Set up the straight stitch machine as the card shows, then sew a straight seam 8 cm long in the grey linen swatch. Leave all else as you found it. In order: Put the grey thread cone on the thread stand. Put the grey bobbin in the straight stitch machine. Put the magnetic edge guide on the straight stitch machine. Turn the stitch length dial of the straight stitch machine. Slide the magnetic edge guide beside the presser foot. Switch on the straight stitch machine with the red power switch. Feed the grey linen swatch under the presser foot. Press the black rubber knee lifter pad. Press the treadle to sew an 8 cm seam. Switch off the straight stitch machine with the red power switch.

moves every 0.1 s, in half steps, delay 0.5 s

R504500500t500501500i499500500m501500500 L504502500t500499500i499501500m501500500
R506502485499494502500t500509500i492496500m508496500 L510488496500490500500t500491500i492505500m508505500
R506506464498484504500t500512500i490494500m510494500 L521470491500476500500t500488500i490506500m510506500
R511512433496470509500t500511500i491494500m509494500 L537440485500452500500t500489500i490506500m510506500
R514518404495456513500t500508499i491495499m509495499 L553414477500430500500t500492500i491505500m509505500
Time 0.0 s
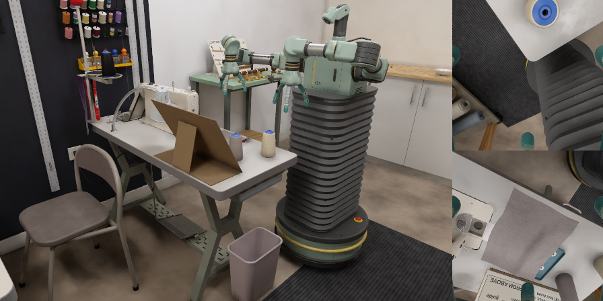C523 R507595689500600500565500424142t500418647i571541647m429541647e522558751 L571592602500600500434500576142t500582647i571459647m429459647e633536559

R517522381493446517500t500506500i492495500m508495500 L558414474500412500500t500494500i490505500m510506500
R519526371495440517500t500505500i497498500m503498500 L556436476500402500500t500495500i490505500m510506500
R518526369494438519500t500505500i497498500m503498500 L547466481500396500500t500495500i490505500m510505500
R516526368492438518500t500501501i491495500m509495500 L542484483500394500500t500493500i490506500m510506500
R515526370492438518500t500499500i498499500m502499500 L539494484500394500500t500492500i490506500m510506500
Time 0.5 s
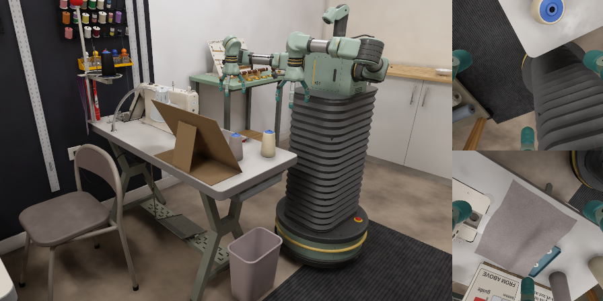C523 R508597681496600498575502434121t500431647i559534647m441534647e519559745 L575584600500600500420500560121t500569647i559466647m441466647e637531558

R515526370492438518500t500499500i498499500m502499500 L539496484500394500500t500492500i490506500m510506500
R517526371492438518500t500503500i503502500m497502500 L539498484500394500500t500492500i490506500m510506500
R518524369492438518500t500503500 L542498483500394500500t500492500i490506500m510506500
R517526371492438518500 L542500483500394500500t500491500i490506500m511506500e490514498
R517526371493438517500 L542500483500394500500t500489500i489506500m511506500
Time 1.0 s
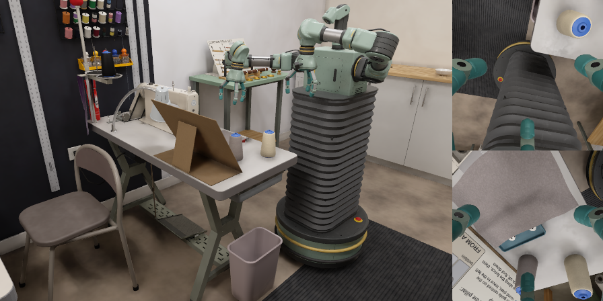C523 R510602655486598490595511471103t500436647i550529647m450529647e515561724 L584575596500600500400500492092t500559647i544474647m456474647e646529555

R515526370491438516500 L539500484502396501500t500488500i489507500m511506500
R515526370490440518500 L539498484502396501500t500488500i490506500m507504500
R514524384491446516500 L539500484500394500500t500487500i495503500m505503500
R512518403494454515500 L540498482501394498500t500487500i496502500m504502500
R510512435495468511500 L540498482500394500500t500498499i497502499m503502499
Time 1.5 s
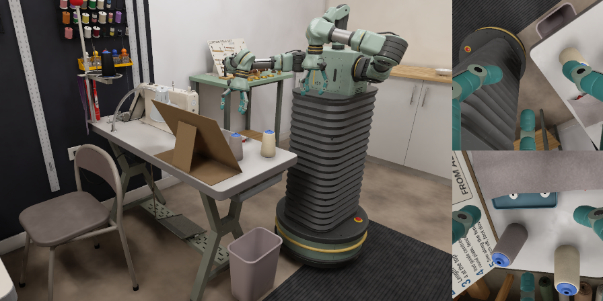C523 R513607628481596478597522513106t500439647i553530647m447530647e516564705 L592574593500600500433500426061t500546647i530482647m470483647e652533552

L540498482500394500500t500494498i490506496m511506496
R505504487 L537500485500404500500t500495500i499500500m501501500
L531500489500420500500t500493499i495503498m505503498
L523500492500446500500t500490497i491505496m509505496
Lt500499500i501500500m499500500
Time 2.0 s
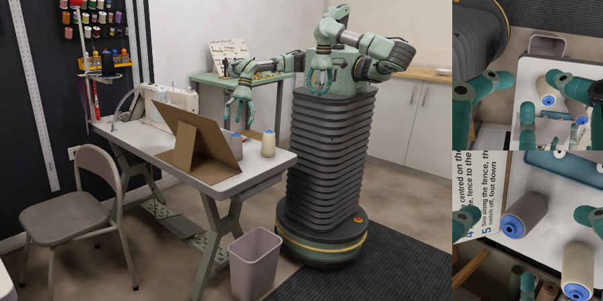C523 R515611605482593467583533545106t500439647i553530647m447530647e519568690 L599574590500600500501500400035t500528647i521488647m479488647e659536549

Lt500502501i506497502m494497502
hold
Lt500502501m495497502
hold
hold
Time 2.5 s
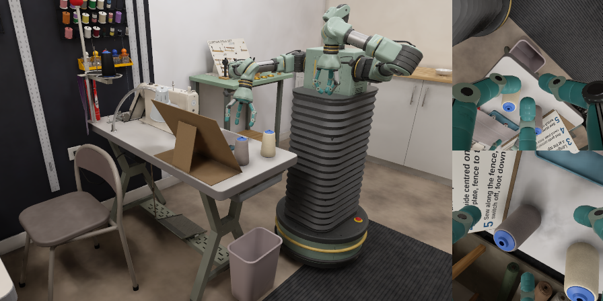C523 R516612604481592465581534547106t500439647i553530647m447530647e519568689 L605573588500600500550500414015t500519644i511493643m488493643e663539547

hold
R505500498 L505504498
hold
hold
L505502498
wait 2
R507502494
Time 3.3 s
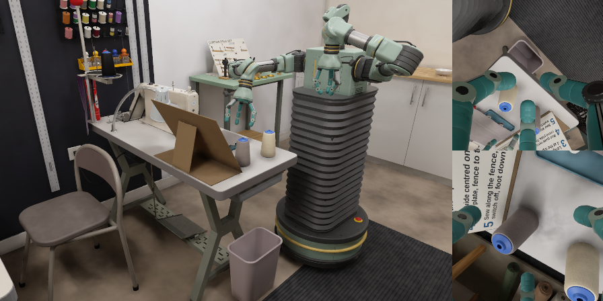C523 R516611604481592465581534547106t500439647i553530647m447530647e519568689 L605573588500600500551500414030t500524646i520489646m480489647e663539547

R518502473
R533502447
R544502425
R546500422
R535500443500500500500
R519500469
hold
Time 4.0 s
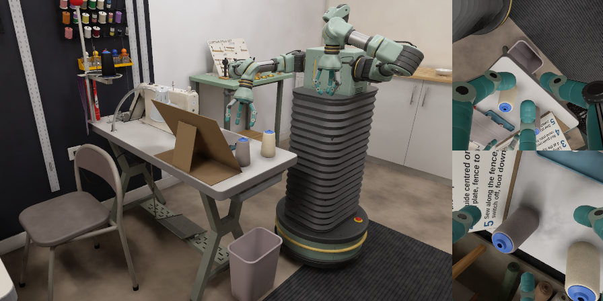C523 R517612602481592465581534547106t500439647i553530647m447530647e521568686 L605573588500600500551500414030t500524646i520489646m480489647e664539547

hold
hold
hold
R503514493t500509500i493496500m507496500
R499530487t500512500i490494500m510494500
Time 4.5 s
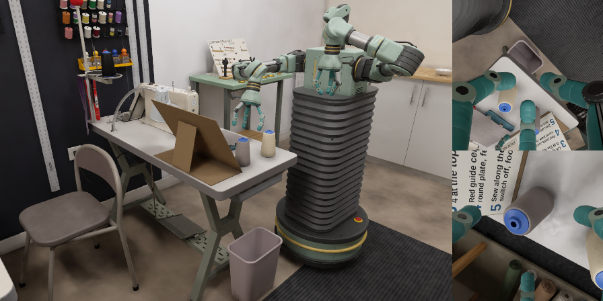C523 R524612590482592466581534547106t500439647i553530647m447530647e525568676 L605574587500600500551500414030t500524646i520489646m480489647e663539547

R493554480
R489570474t500503500i494496500m506496500
R487580469t500495500i498499500m502499500
R487582469t500497500
R487572473t500500499
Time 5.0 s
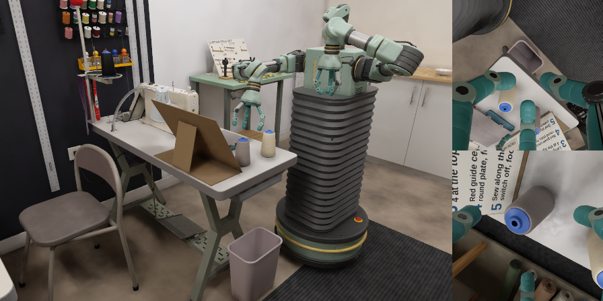C523 R524612589482592465581534547099t500443647i550529647m450529647e525569675 L605573587500600500551500414030t500524646i520489646m480489647e664539547

R491556479t500504500
R496536488t500504500
Rt500507500i490494499m510494499
Rt500502500i500500499m500500499
Ri501501500m499501500
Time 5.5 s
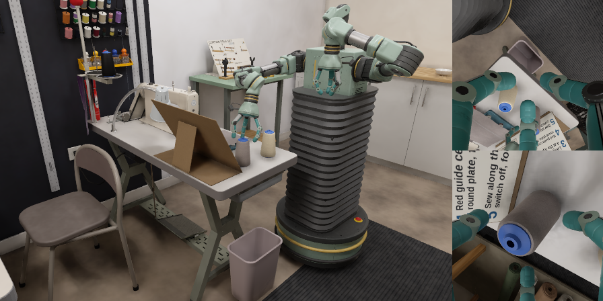C523 R521627584482592466581534548086t500446647i543525647m457525647e529578671 L605573587500600500551500414030t500524646i520489646m480489647e663539547

Rt500498500
hold
Rt500509500i491495500m509495500
Rt500512500i490494500m510494500
Rt500512500i490494500m510494500
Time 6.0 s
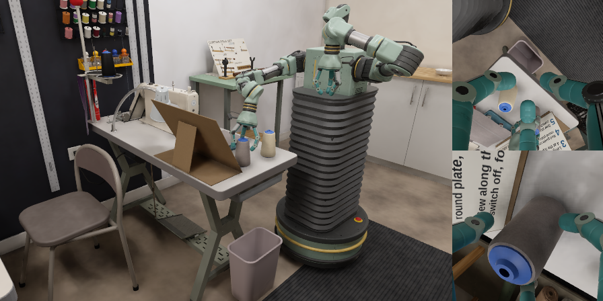C523 R520632582482592465581534547075t500453647i539522646m461522646e530580670 L605573587500600500551500414030t500524646i520489646m480489647e663539547

Rt500513500i489494500m511494500
Rt500513500i489494500m499500500
Rt500502499i498499499m502499499
Rt500507497i492494497m510493497
R503502499t500512495i485489493m521487493
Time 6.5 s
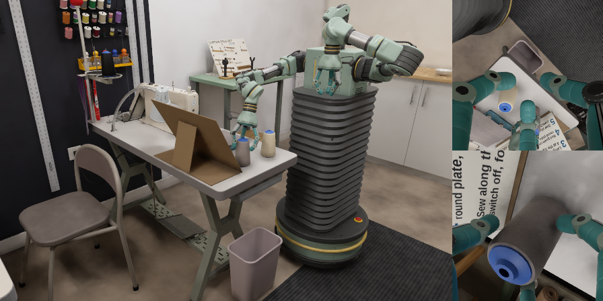C523 R520632582482592465581534547062t500462647i534520647m466520647e530580670 L605573587500600500551500414030t500524646i520489646m480489647e663539547

Rt500518493i479486491m525485490
Ri480488492m524486491
Rt500517494m523486491
Ri479489492m522486492
hold
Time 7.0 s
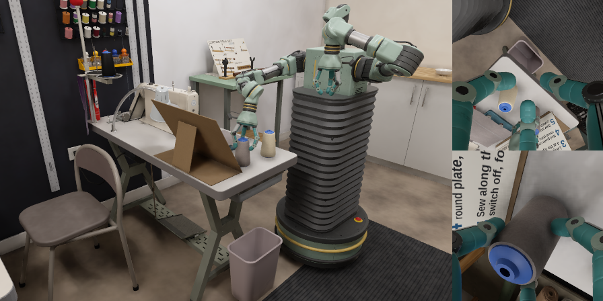C523 R520632582482592465581534547056t500465647i530518647m467519647e530580670 L605573587500600500551500414030t500524646i520489646m480489647e663539547

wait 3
R503490499
R503468499
R503436499i479489492m522485491
R504402500
R504378502
R504366502e484426513
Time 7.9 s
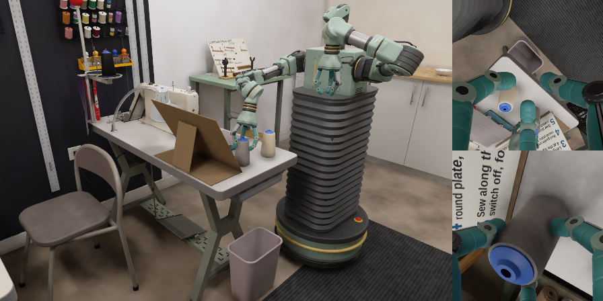C523 R520632582482592465581534547055t500466646i530517646m468520647e530580670 L605573587500600500551500414030t500524646i520489646m480489647e663539547

R502366512
R502368527
R499380549500508500500
R497396575500520500500
R493422599500532500500
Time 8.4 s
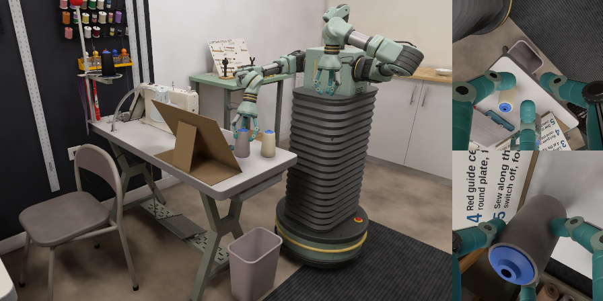C523 R520616582482592465581534547055t500466646i530518646m468520647e529568669 L605573587500600500551500414030t500524646i520489646m480489647e663539547

R493444616500538500500i479490492m521485492
R491462626500540500500
R489472630501538498500
R491476631503538499500
R490478632503538499500
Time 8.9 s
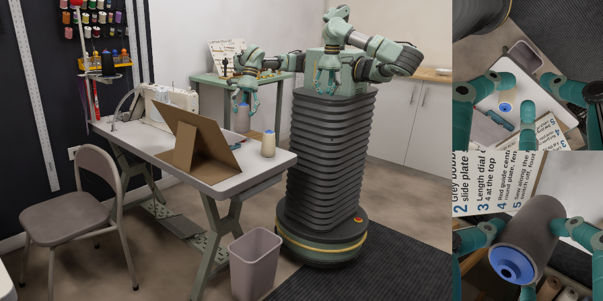C523 R519592591479592466584534542055t500466646i530518646m468519647e525553677 L605573587500600500551500414030t500524646i520489646m480489647e663539547

R491480631502538501500
R490480632500538500500
R490480632500536500500
R490478632501536498500
R491478631503536499500
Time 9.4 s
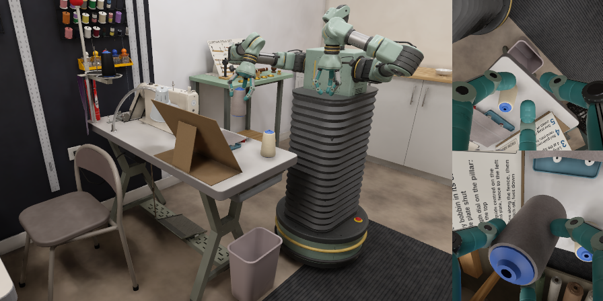C523 R516584617471592473592534518055t500466646i529518646m468519647e518548697 L605573587500600500551500414030t500524646i520489646m480489647e664539547

R491478631503538499500
R492480618503534499500
R493484599500528500500
R498488568500520500500
R500494537
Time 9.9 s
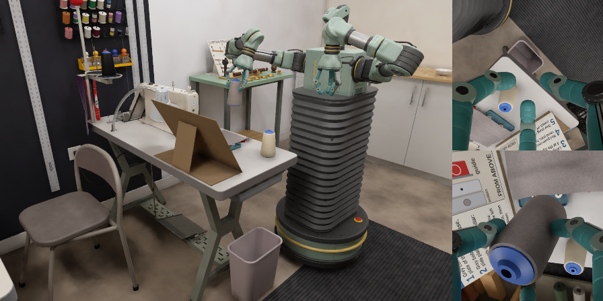C523 R512579644465592480594534494055t500466646i529518646m468519647e517544718 L605573587500600500551500414030t500524646i520489646m480489647e664540547

hold
hold
hold
R504498500
hold
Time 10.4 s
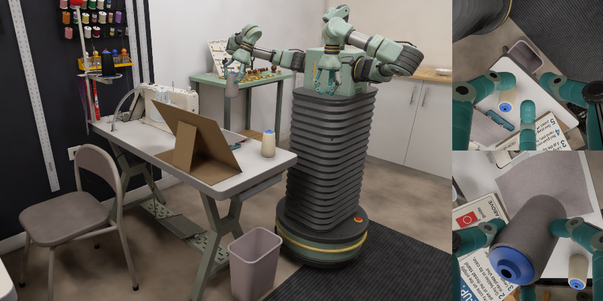C523 R510576666462592488591534475055t500466646i529518646m468519647e519542734 L605573588500600500551500414030t500524646i520489646m480489647e664540547

hold
hold
hold
hold
R505496498e503512529 L503500499e458490508
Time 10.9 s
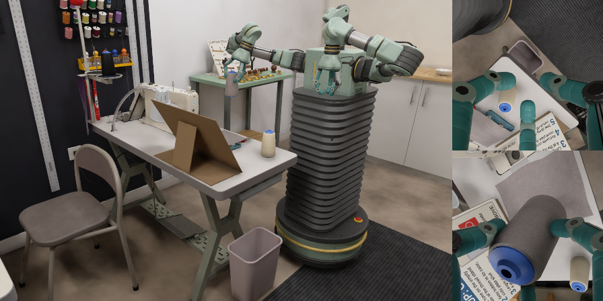C523 R510576667462592489590534474055t500466646i529518646m468519647e519542734 L605573587500600500551500414030t500524646i520489646m480489647e664540547

R504488500e503504529 L503492499e458484508
R504476500e503492529 L503480499e458470508
R503462499e503480529 L504466500e459454509
R505448498e504468528 L505452498e460440512
R505436498e504458528 L505438498e460430514
R505434498e504456528 L505436498e460428514
R503438497e503458529 L503440499e458430513
R503444497e503462529 L503446499e459434511
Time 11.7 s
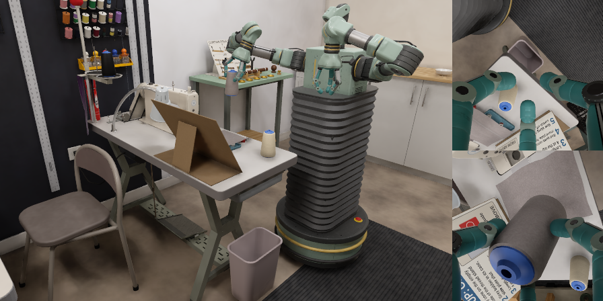C523 R510574667462592489590534474055t500466646i529518646m468519647e519539734 L605571587500600500551500414030t500524646i520489646m480489647e663537547

R503448497e503464529 L503450499e459438511
R505450498e502468531 L503452497e459440511
R505448498e502466531 L503450497e459438511
R505444498t499515495i479490492m522485491e502464531 L505448498e459434511
R504442500e502460531 L504444500e457432510
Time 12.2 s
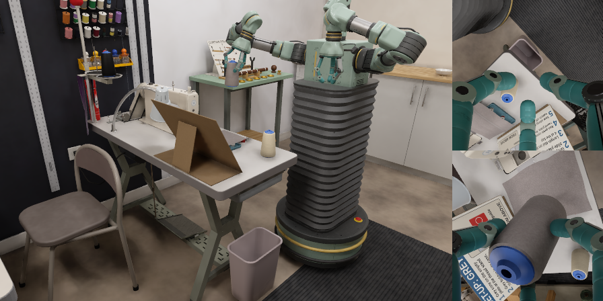C523 R510561667462592489590534474055t500466646i529518646m468519647e519527734 L605559588500600500551500414030t500524646i520489646m480489647e664525547

R504442500e502460531 L504444500e457432510
R504442500e502458531 L503442499e456430512
R505444498e502460531 L503446497e456432512
R503444497e502460531 L503446497e456432512
R503440497e502458531 L503444497e456432512
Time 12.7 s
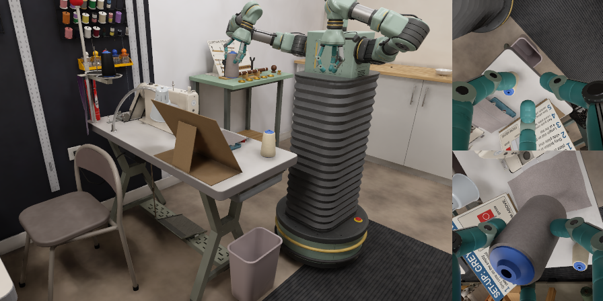C523 R510550667462592489590534474055t500466646i529518646m468519647e519516733 L605548587500600500551500414030t500524646i520489646m480489647e664514547

R505440498e504458532 L505444498e456430512
R505444498e504462532 L505446498e456434512
R505454498e501470533 L505456498e454442511
R505466498e501480533 L503468499e453452509
R505478498 L503482499
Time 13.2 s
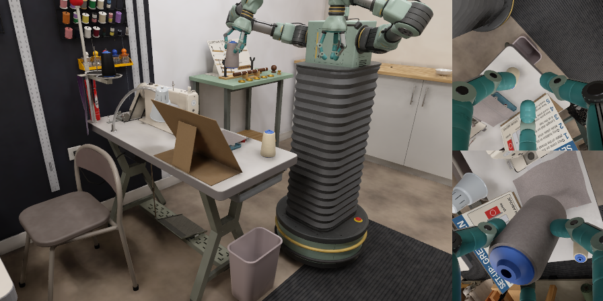C523 R510539667462592489590534474055t500466646i529518646m468519647e519504733 L605536587500600500551500414030t500524646i520489646m480489647e664502547

hold
Rt499515495i480490492m523486490
hold
hold
hold
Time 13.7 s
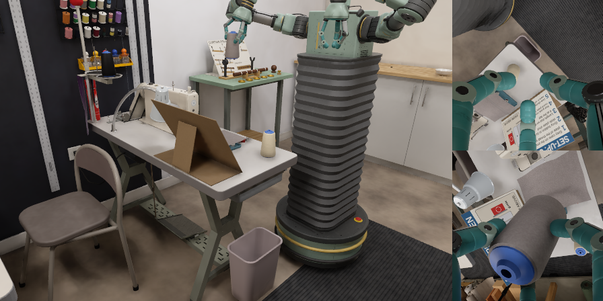C523 R510529667462592489590534474055t500466646i529518646m468519647e519494733 L605526588500600500551500414030t500524646i520489646m480489647e664493547

hold
B500499501
B500495503
B500489507
B501482512
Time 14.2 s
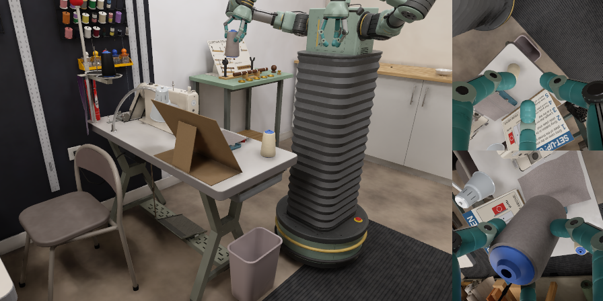C523 R510528667462592489590534474055t500466646i529518646m468519646e519494733 L605526588500600500551500414030t500524646i520489646m480489647e664493547

B501476516
B502469520
B502463524
R503500499 B502457528
B502453531
B503448534
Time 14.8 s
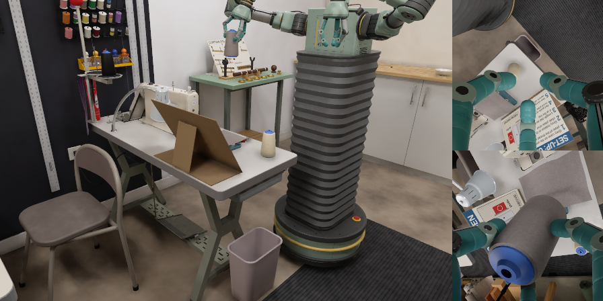C523 R507528667462592488591534476055t500466646i529518646m468519646e512494735 L604526590500600500553500415030t500524646i520489646m480489647e663492553

Rt499515496i481490493m523486491 B504444536
B504442539
B504440541
B504437542
B504435542
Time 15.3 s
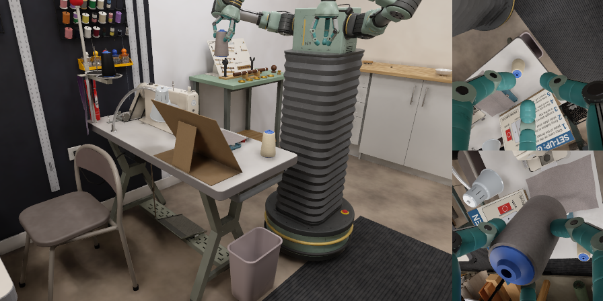C523 R494528669464592484593534485055t500466646i529518646m468519646e491494736 L598526602500600500561500421030t500524646i520489646m480489647e660492571

B504434542
B504434542
B504436541
R510494491502500501500 B504439540
B504442539
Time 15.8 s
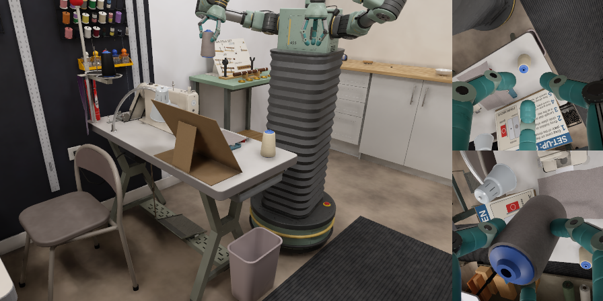C523 R475529666466592480594534499055t500466647i529518646m468519647e461497739 L588527614500600500572500431030t500524646i520489646m480489647e648491595

B504445537
B504448534
B503452531
B502457528
B502462525
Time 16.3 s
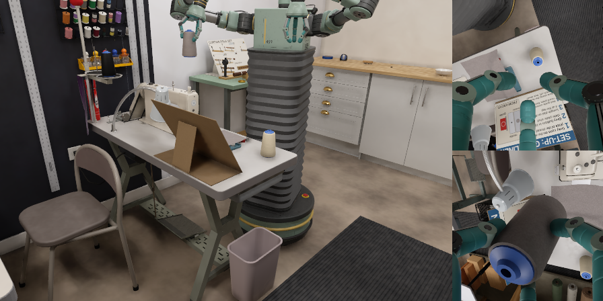C523 R455528664470592475593534513055t500466647i529518646m468519647e431496732 L574526631500600500581500442030t500524646i520489646m480489647e637491619

B502468521
B501475517
B500482512
B500488508
hold
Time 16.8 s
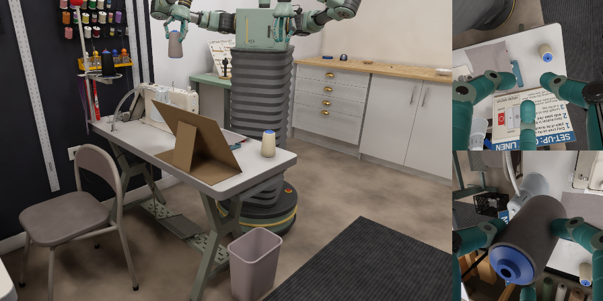C523 R439529660473592472591534523055t500466647i529518646m468519647e410496725 L561526640500600499588500452030t500524646i520489646m480489647e627491634

hold
hold
hold
hold
hold
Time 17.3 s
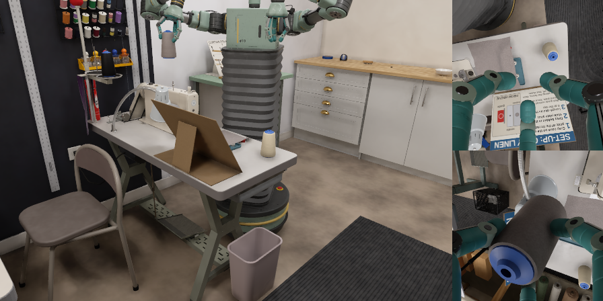C523 R434529657475592470590534528055t500466647i529518646m468519647e402496721 L557526643500600500590500456030t500524646i520489646m480489647e623491640

hold
hold
hold
hold
hold
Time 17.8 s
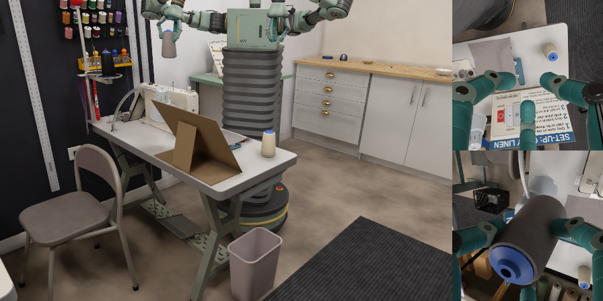C523 R434528657474592470590534528055t500466647i529518646m468519647e402496722 L557526643500600500590500456030t500524646i520489646m480489647e623491640

B500496500
B500490500
B500489500
hold
Rt499515495i481492493m522485491
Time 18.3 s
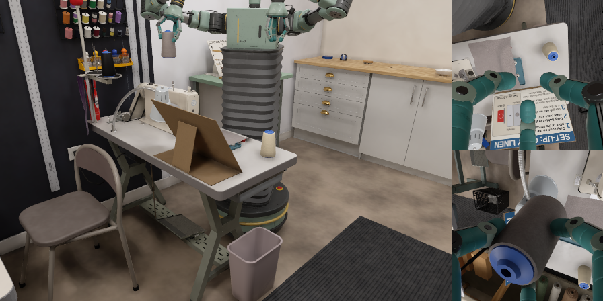C523 R434528657474592470590534528055t500466647i529518646m468519647e402496722 L557526643500600500590500456030t500524646i520489646m480489647e623491640

hold
hold
hold
hold
hold
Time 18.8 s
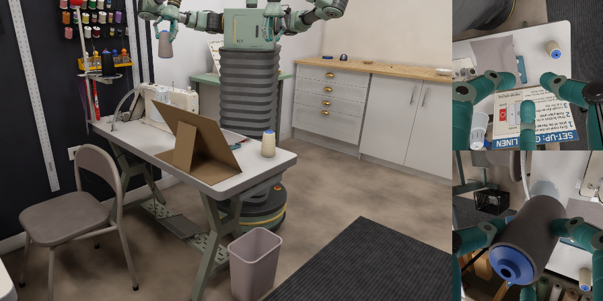C523 R429529658475592470590534528055t500466647i529518646m468519647e399496723 L552526644500600499590499456030t500524646i520489646m480489647e620491641

hold
hold
hold
hold
hold
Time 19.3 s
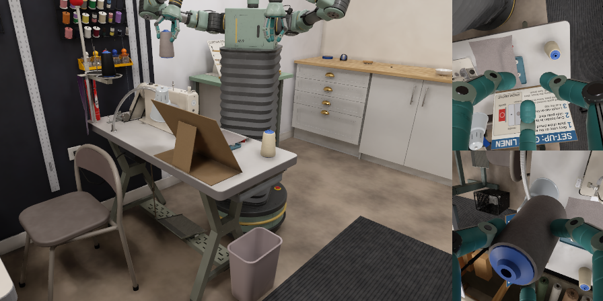C523 R431528657474592470590534528055t500466646i529518646m468519647e399496722 L554526644500600500590500456030t500524646i520489646m480489647e620491641

hold
R479494515500504500500
R454490528500508500500
R415484547500514500500
R390480562501518498500
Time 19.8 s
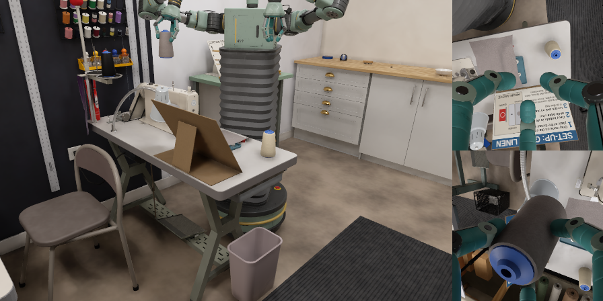C523 R431528658474592470590534528055t500466646i529518646m468519647e399496723 L554526644500600500590500456030t500524646i520489646m480489647e620491641

R370478572501522498500
R363478573501522498500
R363478573500522500500
R363478573500522500500
R363478573500524500500
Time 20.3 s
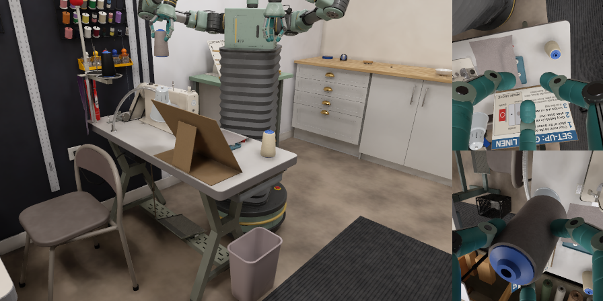C523 R420527663473592472591534523055t500466646i529518646m468519647e396497732 L554526644500600500590500456030t500524646i520489646m480489647e620491641

R363478573502524501500
R365476574502524501500
R365476574502522501500
R364476576500522500500
R363476575500522500500
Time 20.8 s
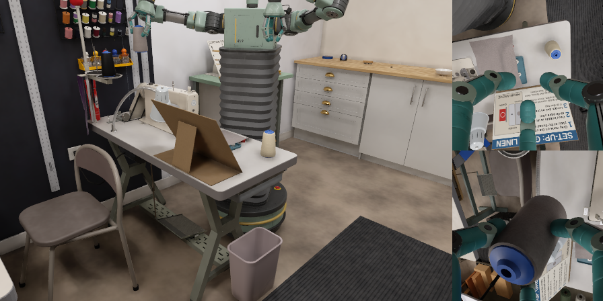C523 R391523678470593477594532508055t500466646i529518646m468519647e393500752 L554526644500600500590500456030t500524646i520489646m480489647e620491641

R363476573502524501500e503486508
R363478573502524501500e504472500
R365476574502524501500e505462489
R368474573502522501500e507454477
R387476563501520503500e508450471
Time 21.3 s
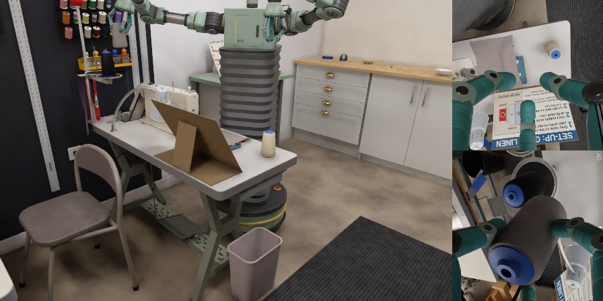C523 R362519692468593482595531493055t500466646i529518646m468519647e393503761 L554526644500600500590500456030t500524646i520489646m480489647e620491641

R412478550501516503500
R448484530
R477486514
Rt499515495i481490493
hold
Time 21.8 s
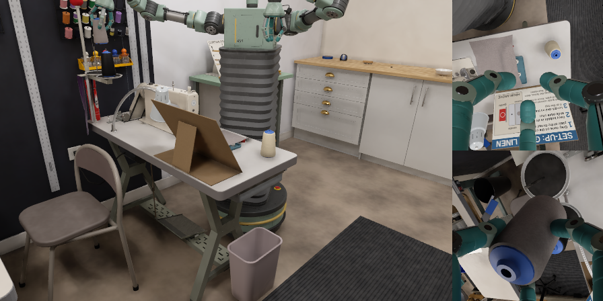C523 R334516706468594489593530479055t500466646i529518646m468519647e394496759 L554526644500600500590500456030t500524646i520489646m480489647e620491641

hold
hold
hold
hold
R506492502
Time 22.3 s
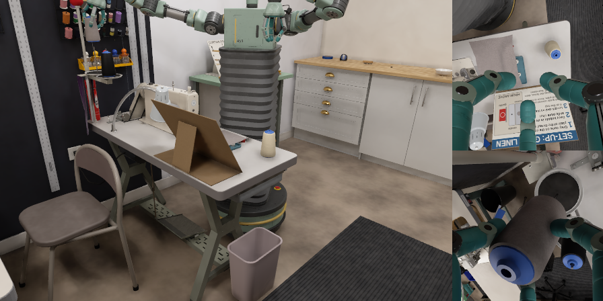C523 R327515710466594490592530475055t500466646i529518646m468519647e395492756 L554526644500600500590500456030t500524646i520489646m480489647e620491641

hold
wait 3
R504500502
R504510500
R506530500499502502500
R506548500
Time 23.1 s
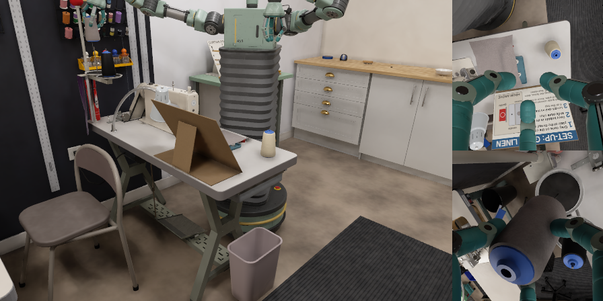C523 R327515710466594490592531475055t500466646i529518646m468519647e395492756 L554526644500600500590500456030t500524646i520489646m480489647e620491641

R506564502
R503576503
R503582503500500500500
R506586502
R506586502
R506586502
